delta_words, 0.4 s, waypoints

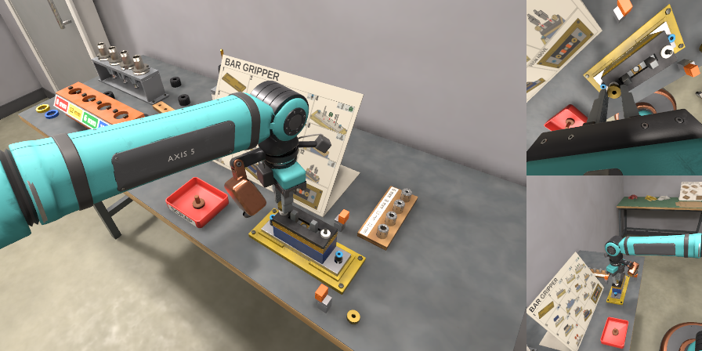R -4 542 498, 0 100 1, 45 0 -89, 23. Camera 666, -6 68 73, 100 9 0

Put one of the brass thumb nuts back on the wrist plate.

R down 1 cw 23 close 23
